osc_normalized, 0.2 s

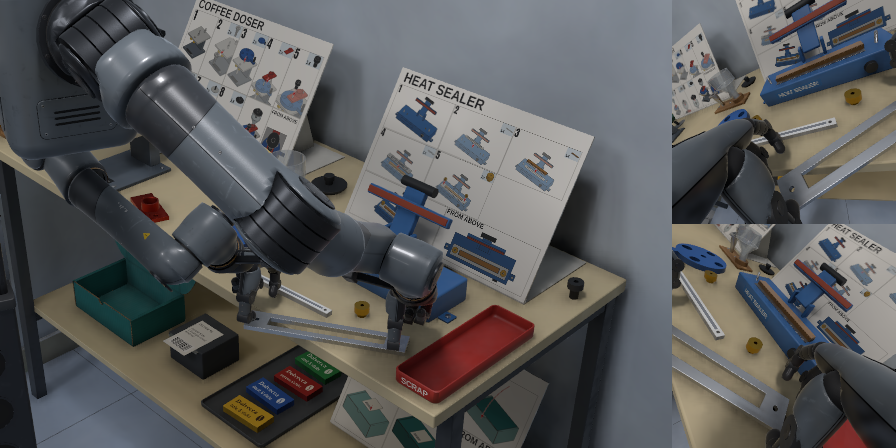R 496 -192 28, -7 6 -100, 64 77 0, 38, tips 17 8 112, 27 82 112, 6 44 74, -13 41 66. L 318 -43 28, 9 -8 -99, -65 -76 1, 37, tips 17 -12 110, 28 -88 114, 6 -43 74, -13 -40 67. Base. Camera -170 -1378 1001, 37 79 -50, 91 -41 2

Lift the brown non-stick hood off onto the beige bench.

[0.003, 0.001, 0.035, 0.000, 0.000, 0.000, 0.31, 0.000, 0.010, 0.000, 0.000, 0.000, 0.000, 0.000, 0.000, 0.000, 0.000, 0.000, 0.000, 0.001, 0.003, 0.035, 0.000, 0.000, 0.000, 0.30, 0.000, 0.000, 0.000, 0.001, 0.016, -0.001, 0.000, 0.000, 0.000, 0.000, 0.000, 0.000, 0.000, 0.000, 0.000]
